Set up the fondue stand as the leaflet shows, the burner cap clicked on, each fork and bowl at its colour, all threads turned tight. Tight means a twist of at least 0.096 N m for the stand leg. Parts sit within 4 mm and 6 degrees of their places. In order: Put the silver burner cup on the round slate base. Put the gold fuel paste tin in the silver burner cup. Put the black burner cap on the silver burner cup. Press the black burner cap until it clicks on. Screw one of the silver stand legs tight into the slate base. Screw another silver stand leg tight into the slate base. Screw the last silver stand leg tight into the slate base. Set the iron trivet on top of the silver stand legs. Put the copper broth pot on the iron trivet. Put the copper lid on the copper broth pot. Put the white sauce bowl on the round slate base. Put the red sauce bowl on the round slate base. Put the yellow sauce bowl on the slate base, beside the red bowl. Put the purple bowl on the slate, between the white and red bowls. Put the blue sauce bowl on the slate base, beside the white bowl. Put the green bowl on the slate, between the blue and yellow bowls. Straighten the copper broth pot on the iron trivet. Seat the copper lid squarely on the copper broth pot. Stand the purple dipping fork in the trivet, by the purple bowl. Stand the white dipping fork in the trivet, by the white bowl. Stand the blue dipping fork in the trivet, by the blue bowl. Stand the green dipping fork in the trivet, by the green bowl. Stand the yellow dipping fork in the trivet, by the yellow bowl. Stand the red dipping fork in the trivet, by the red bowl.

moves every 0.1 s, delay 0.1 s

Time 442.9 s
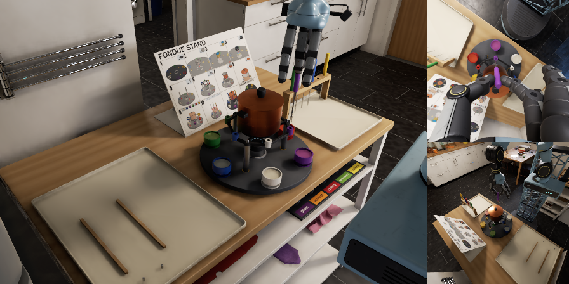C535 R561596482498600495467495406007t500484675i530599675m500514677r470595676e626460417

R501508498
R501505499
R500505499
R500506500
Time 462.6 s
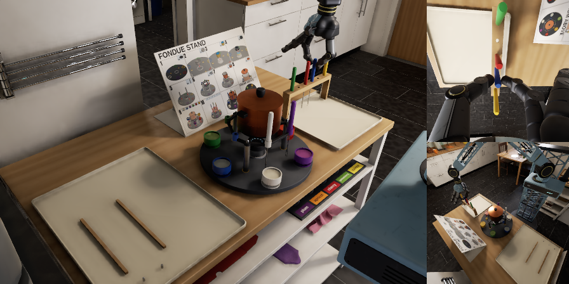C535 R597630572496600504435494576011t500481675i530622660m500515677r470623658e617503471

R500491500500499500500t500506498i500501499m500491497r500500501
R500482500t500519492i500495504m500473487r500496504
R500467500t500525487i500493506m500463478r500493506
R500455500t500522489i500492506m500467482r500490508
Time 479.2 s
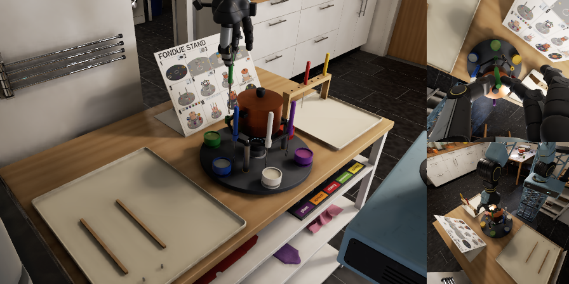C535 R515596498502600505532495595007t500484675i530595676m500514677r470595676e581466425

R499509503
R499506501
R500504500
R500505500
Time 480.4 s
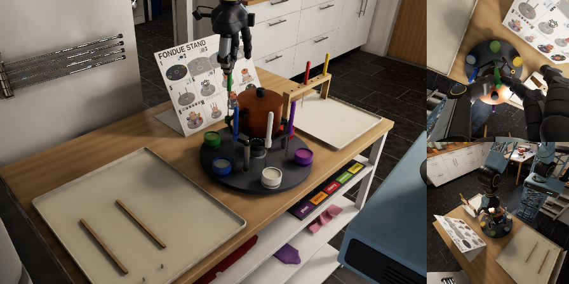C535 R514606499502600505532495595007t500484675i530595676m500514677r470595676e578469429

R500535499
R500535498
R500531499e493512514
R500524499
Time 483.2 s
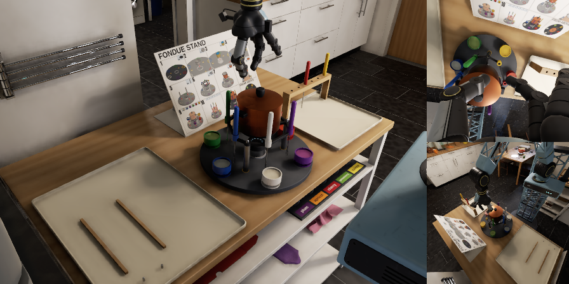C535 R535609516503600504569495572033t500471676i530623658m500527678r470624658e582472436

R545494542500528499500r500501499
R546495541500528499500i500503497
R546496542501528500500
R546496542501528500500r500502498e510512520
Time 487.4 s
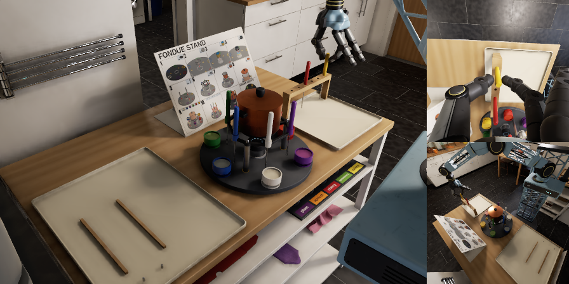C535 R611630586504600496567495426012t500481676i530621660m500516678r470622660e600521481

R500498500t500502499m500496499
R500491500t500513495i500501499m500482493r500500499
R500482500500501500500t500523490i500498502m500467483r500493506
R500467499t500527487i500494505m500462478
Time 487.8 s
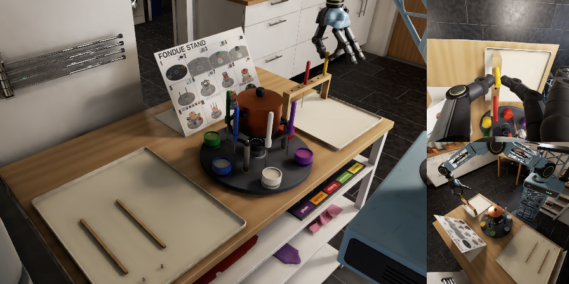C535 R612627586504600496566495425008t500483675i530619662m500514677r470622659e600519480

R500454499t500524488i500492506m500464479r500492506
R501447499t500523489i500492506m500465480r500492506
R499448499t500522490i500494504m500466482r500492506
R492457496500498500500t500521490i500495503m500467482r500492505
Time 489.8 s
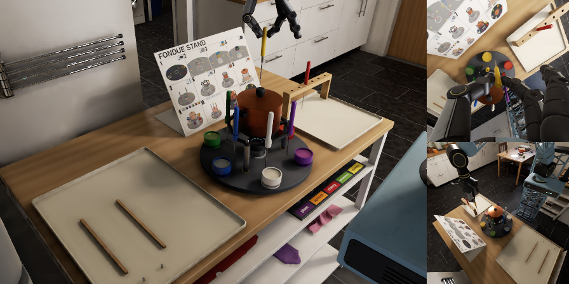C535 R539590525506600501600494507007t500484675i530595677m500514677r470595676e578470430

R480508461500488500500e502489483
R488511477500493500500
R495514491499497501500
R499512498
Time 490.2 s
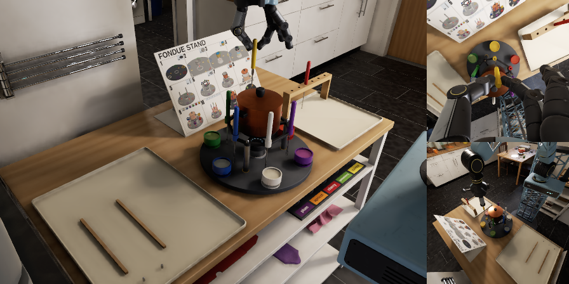C535 R533594514505600502598494519007t500484675i530595677m500514677r470595676e578468426

R500507500
hold
hold
hold
hold
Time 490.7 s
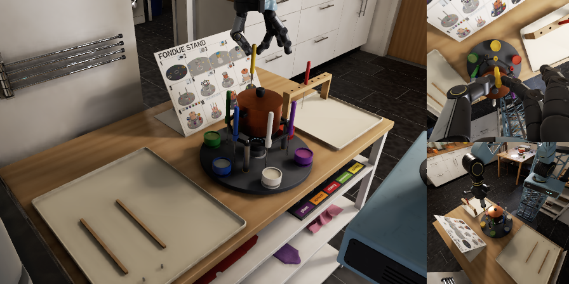C535 R533596514505600501598495520007t500484675i530595677m500514677r470595676e578468427

hold
R501505500
R501510500
R501511501
R501510500
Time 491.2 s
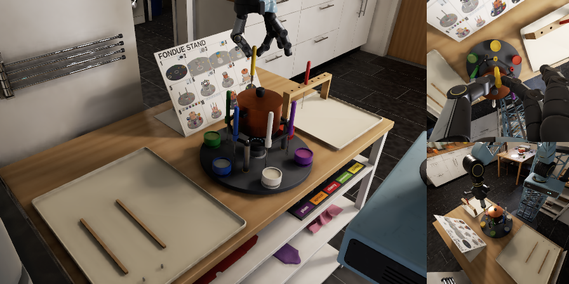C535 R533599514505600501598495520007t500484675i530595677m500514677r470595676e577469428

R501507500
R500504500
hold
hold
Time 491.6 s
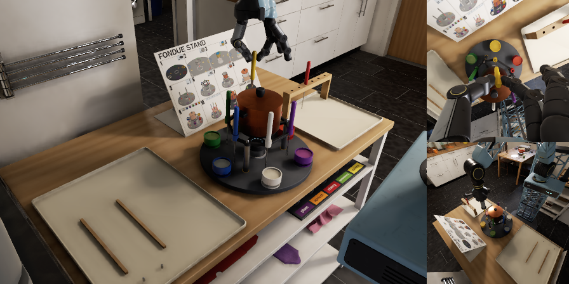C535 R533602514505600501598495520007t500484675i530595677m500514677r470595676e576470429

R500500500
hold
R500502500
R500509500
R500519500
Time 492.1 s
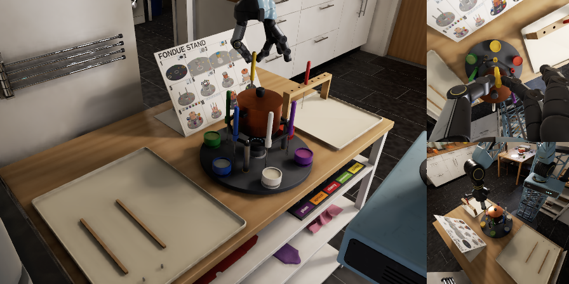C535 R533603514505600501598495520007t500484675i530595677m500514677r470595676e576470430

R500530500
R500536500
R499535500
R499531499
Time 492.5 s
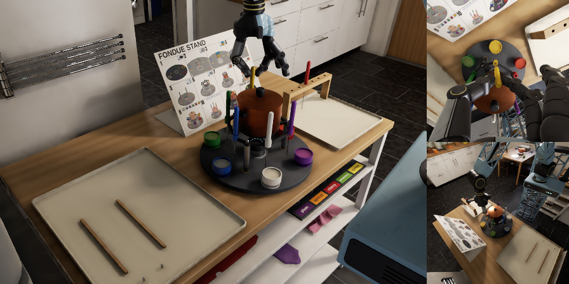C535 R533618514505600501598495519007t500484675i530595677m500514677r470595676e572476436

R500524499
R500516499
R500509500e500504505
R500506500e501503504
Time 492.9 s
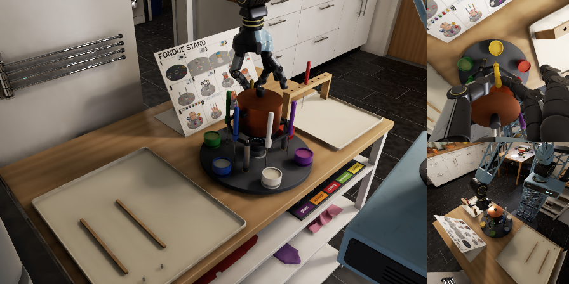C535 R533626514505600501598495520007t500484675i530595677m500514677r470595676e570479439

Re500501502
hold
hold
hold
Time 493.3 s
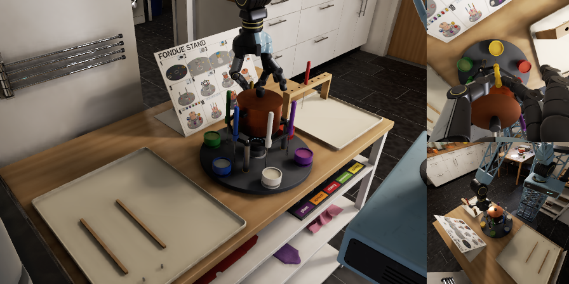C535 R533626514505600501598495520007t500484675i530595677m500514677r470595676e570479439

Rm500469484
hold
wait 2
Rt500510496m500483493
Rt500500501m500499500
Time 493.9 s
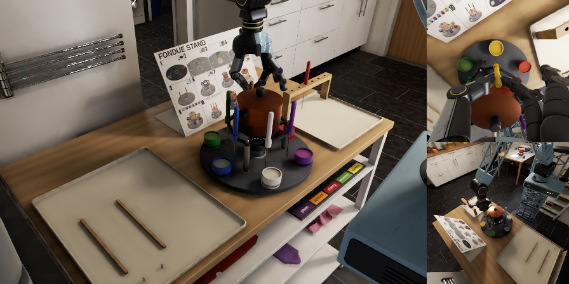C535 R533626514505600501598495520007t500484675i530595677m500514677r470595676e570479439

R500501500500501500500t500499500m500501500
hold
Rt500499499
R500498500m500500499
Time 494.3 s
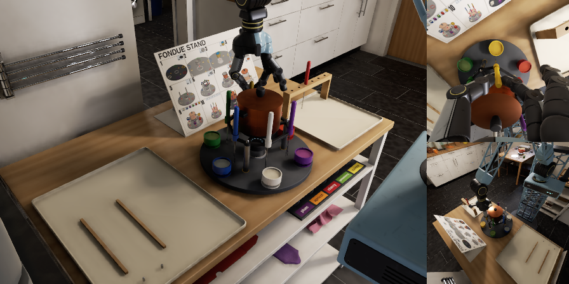C535 R533626514505600501598495519012t500482675i530595677m500517678r470595676e570479439

R501488500t500495500i500502499m500504500r500502499
R501477501t500490500i500516491m500510500r500515492
R506474505500502500500t500488501i500517491m500511501r500517491
R512478511500506500500t500492501i500516490r500517490
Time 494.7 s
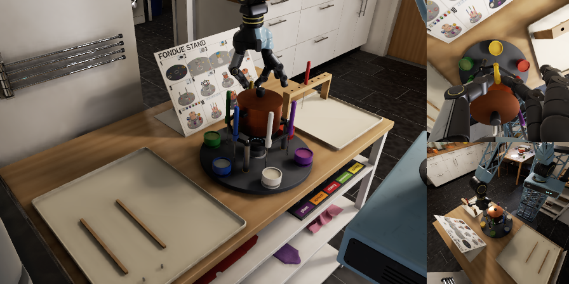C535 R533620515505600501598495518023t500476675i530602673m500522677r470602673e572476436

R524484523500513500500i500515489m500503500r500515489
R535488533500519500500i500512491m500501500r500513490e512504512
R543491540499522500500i500511492r500510492
R545493542499524500500
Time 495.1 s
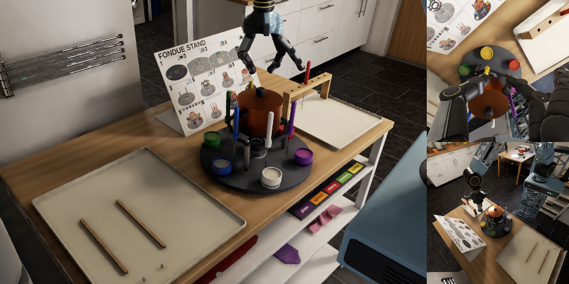C535 R545613525505600500600495496034t500470676i530621660m500527678r470620660e577477440

R545494542500524500500i500502498r500503498
R545496542501524499500
R546498543501524499500i500502498e511518524
R545500543500524500500i500503497
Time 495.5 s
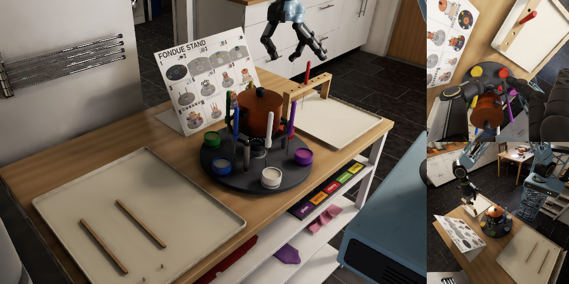C535 R565611544505600498592495460034t500470676i530622659m500527678r470625657e581484450

R545502542500524500500
R542504539501522500500
R534508531501518500500i500504496
R525511523501513500500
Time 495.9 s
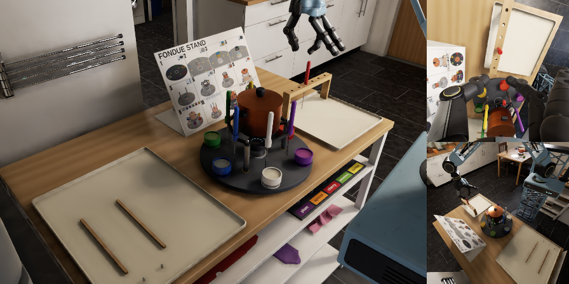C535 R584612561504600496572495431034t500470676i530622660m500527678r470625657e586494461

R513515512501507500500
R504517503
R500513499
R499507499
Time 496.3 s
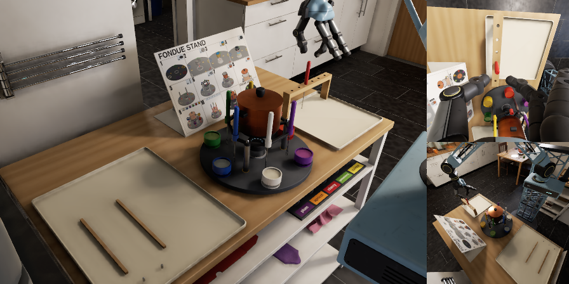C535 R589618566503600496566495425034t500470676i530622659m500527678r470625657e586499465

hold
R500501500
R500500500
hold
hold
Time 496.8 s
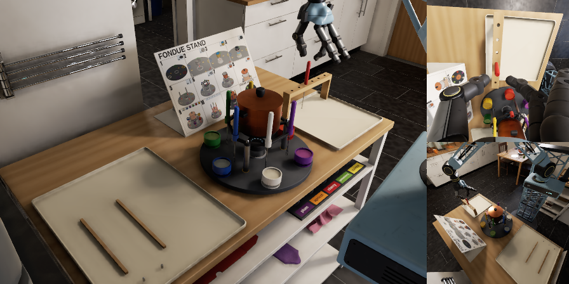C535 R589620566503600496566495425034t500470676i530622659m500527678r470625657e586499465

R500509500
R501518500
R501522500e502509508
R501520500e503508507
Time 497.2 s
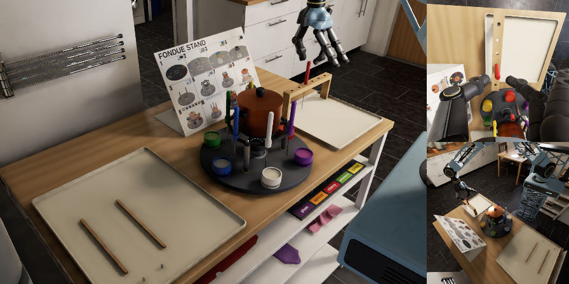C535 R589626566503600496566495425034t500470676i530622659m500527678r470625657e586502467

R500514500
R500508500
hold
hold
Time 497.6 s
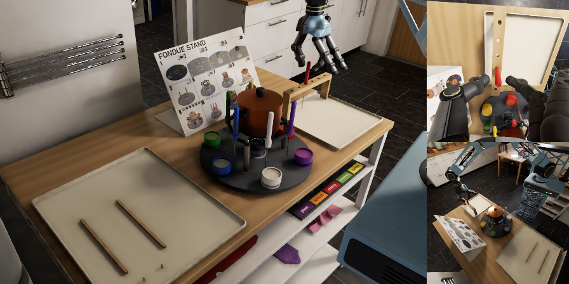C535 R590630566503600496566495425034t500470676i530622659m500527678r470625657e586504469

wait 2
Rt500504500i500503497m500497500
Rt500507500m500493500
R500500500500499500500t500510500m500490500
Rt500512500i500503497m500489500
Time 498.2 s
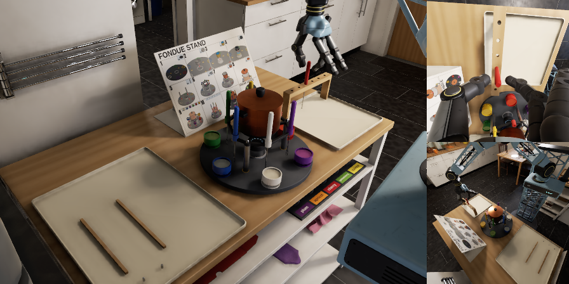C535 R590630566503600496566495425026t500474676i530621660m500523678r470625657e587504469

Rt500504499i500503497m500495499
Rt500512496i500500499m500482493r500497502
Rt500503499i500504497m500495499r500500499
R500498500t500512495i500502498m500483493r500498502
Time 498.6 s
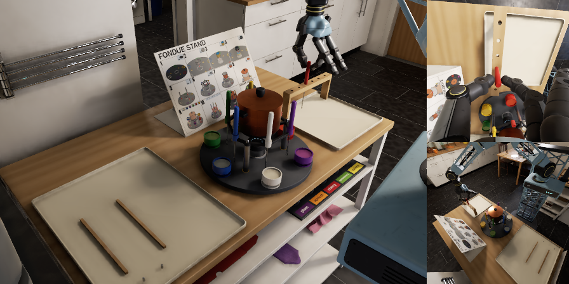C535 R590630566503600496567495426009t500482675i530619662m500514677r470623659e587504469

R500491499t500521491i500499500m500470485r500493506
R500482499500501500500t500526487i500494504m500463478r500492506
R500467499t500524488i500493505m500465480r500492506
R500455500t500523489i500496503m500466481r500492506
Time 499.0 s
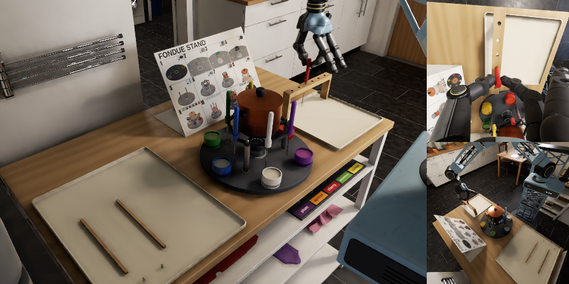C535 R590625566503600496566495425007t500484675i530612667m500514677r470616664e587500466

R500448500t500522490i500499501m500467482r500492505
R499449498t500521490r500492505
R496458493i500501499m500468483r500492505
R491471483499499500500r500492505e500480482
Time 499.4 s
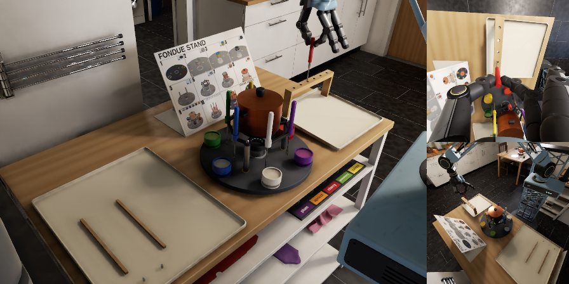C535 R589603565503600497566496425007t500484675i530608670m500514677r470607670e587491459

R482480468t500520491r500492505e497473473
R475482456500498500500i500497502m500469484r500493503e493467463
R470484448500498499500i500495503r500496502e491467458
R470487446500498499500r500497501
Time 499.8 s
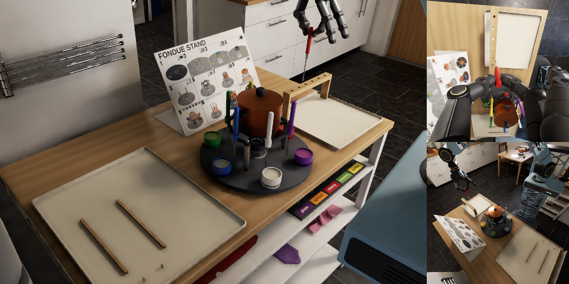C535 R581594550503600497568496426007t500484675i530607671m500514677r470598675e585478444

R470490447499498500500i500498501r500497501
R470492446499498500500i500498501m500470484
R469494445499497500500
R469496446
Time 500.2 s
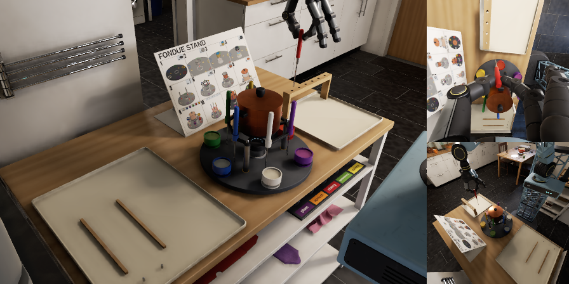C535 R567590526504600497570496429007t500484675i530603673m500514677r470595676e582466426

R473500452499498500500i500498501
R478505461
R487511477499499500500
R494515491
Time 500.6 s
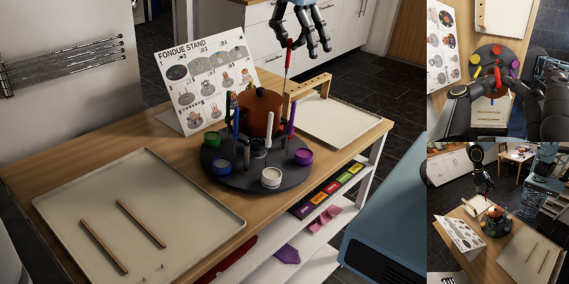C535 R556591507504600497572495430007t500484675i530601674m500514677r470595676e581462415

R499512498i500498501e500503507
R500507500
hold
hold
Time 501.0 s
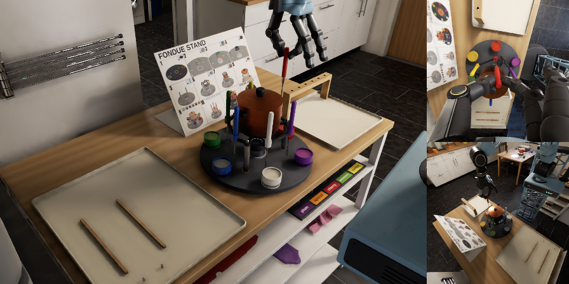C535 R556596506504600497572495431007t500484675i530600675m500514677r470595676e581463417

hold
hold
hold
R500505500
R501510500
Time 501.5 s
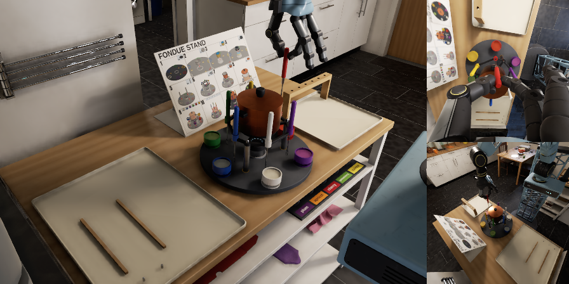C535 R555596506504600497572495431007t500484675i530600675m500514677r470595676e581463418

R501511500
R501510500
R500507499
R500504500
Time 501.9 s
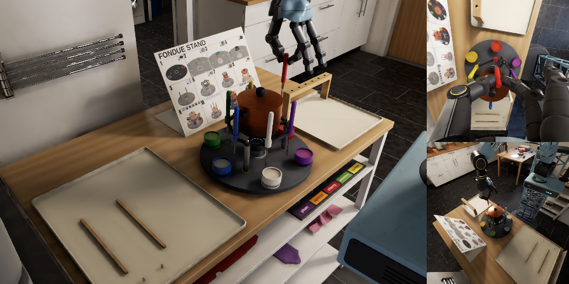C535 R556601506504600496572495431007t500484675i530600675m500514677r470595676e580464420

R500502500
hold
hold
hold
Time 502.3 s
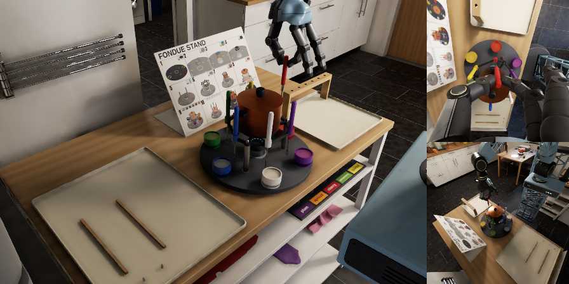C535 R556602506504600497572495431007t500484675i530600675m500514677r470595676e580464420

R500509500
R500520500
R500531501
R500536500
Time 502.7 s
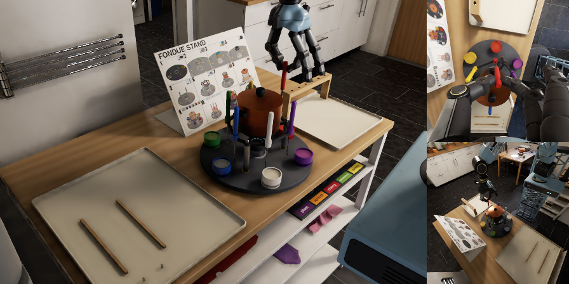C535 R556610506504600496572495431007t500484675i530600675m500514677r470595676e577467424

R500535500
R500531500
R500523500
R501516500
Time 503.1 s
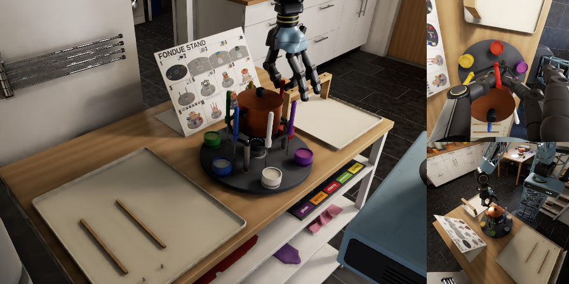C535 R556623506504600496572495431007t500484675i530600675m500514677r470595676e573472431

R500509500
R500506499
hold
hold
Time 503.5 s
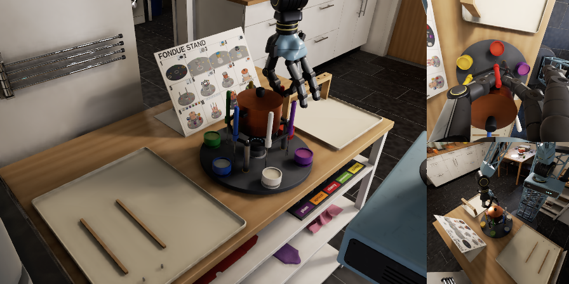C535 R556626506504600497572495431007t500484675i530600675m500514677r470595676e572473432

hold
hold
hold
Rt500515494i500499500m500476489
Rt500505498m500491497
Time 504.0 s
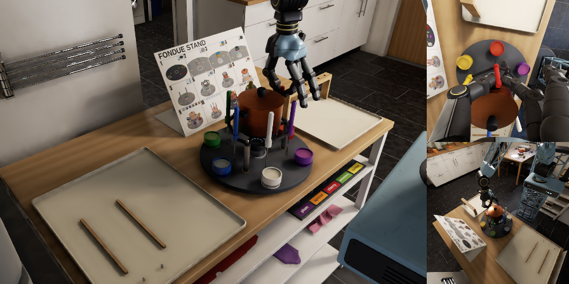C535 R556626506504600497572495431007t500484675i530599675m500514677r470595676e572473432

R500501500500499500500t500499500i500501500m500500501
Ri500501500m500501500
Rt500499500
R500499500m500500499e504499501
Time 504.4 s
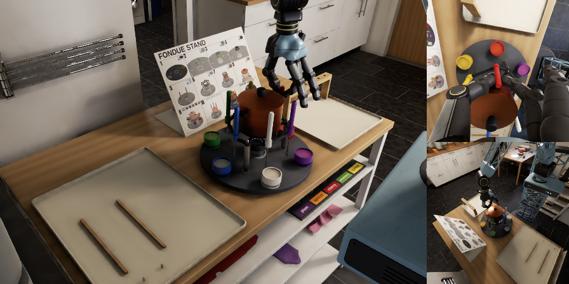C535 R556626506504600497573495431011t500482675i530600675m500516678r470595676e572473432

R500488500t500497500m500502499
R500476500500501500500t500492500i500508495m500507500r500510495
R501469496t500487500i500513492m500512500r500519489
R504468489t500487501i500514491m500513501r500520489
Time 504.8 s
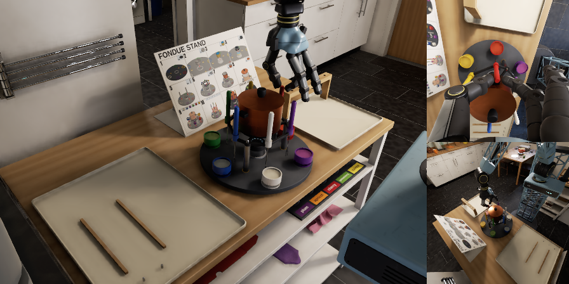C535 R556618506504600497572495431023t500476675i530606671m500522677r470603672e575469427

R510471474500500501500t500487501i500514490m500513501r500519487
R516474459t500488500i500512491m500512500r500512491
R520477450501500501500t500488500i500510492m500512500r500508493
R520480446501500501500t500487500i500507494m500512500r500505496
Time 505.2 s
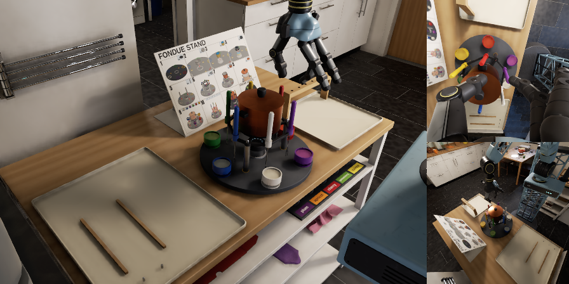C535 R562606490502600498572497431052t500462676i530621660m500537678r470621660e584459410

R521483444t500487500m500512500
R522486444500500501500t500489500m500510500r500502499
R521490446500500501500
R519494451500500500500i500502498
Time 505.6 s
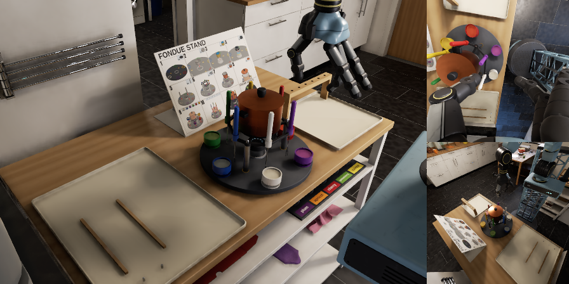C535 R571600465500600500572500431077t500449676i530623658m500549678r470625657e599451388

R513499464500500500500
R508503478r500502498
R504505490
R502504496
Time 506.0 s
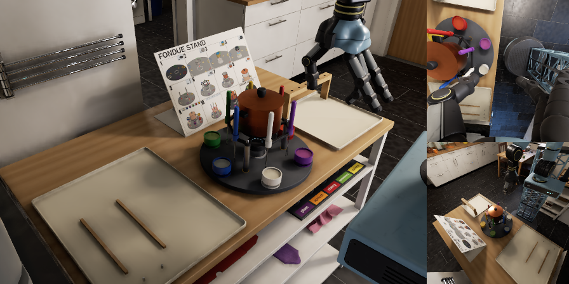C535 R575601454500600501572501431079t500448676i530623659m500550678r470623659e605449379

R500502499
R500501500
hold
hold
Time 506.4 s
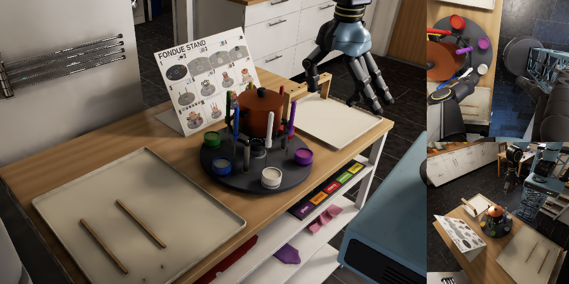C535 R575601454500600500572500431079t500448676i530623659m500550678r470623659e605449379

hold
hold
hold
hold
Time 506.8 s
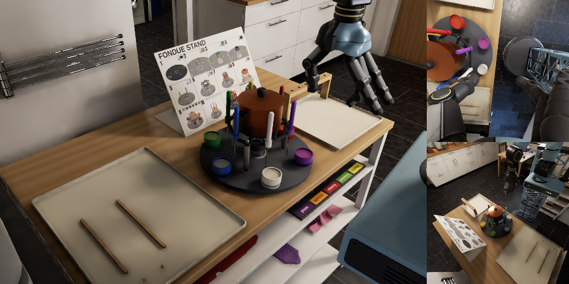C535 R575601454500600500572500431079t500448676i530623659m500550678r470623659e605449380

hold
hold
hold
hold
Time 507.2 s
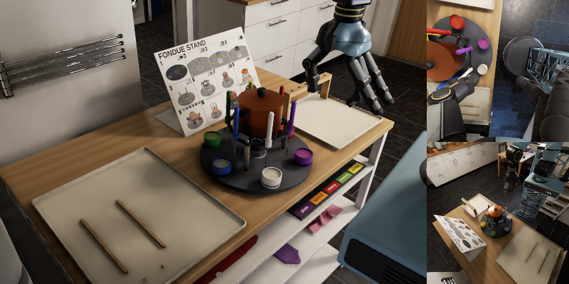C535 R575601454500600500572500431079t500448676i530623659m500550678r470623659e605449380

done
